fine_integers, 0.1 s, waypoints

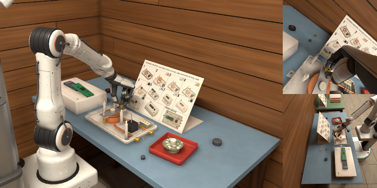R 555 176 83, 0 0 -100, 100 -5 0, 14, tips 21 47 176, 34 82 178, 9 84 178, -14 60 80, -31 60 73. Base. Camera -384 -929 787, 64 65 -41, 72 -70 2
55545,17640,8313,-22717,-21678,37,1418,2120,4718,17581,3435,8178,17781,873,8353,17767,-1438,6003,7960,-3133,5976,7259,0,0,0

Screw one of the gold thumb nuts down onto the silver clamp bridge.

55498,17629,7838,-22683,-21622,93,17,2330,6171,17162,3250,7353,17494,811,7653,17483,-1467,6043,7916,-3040,5876,7321,40,59,1
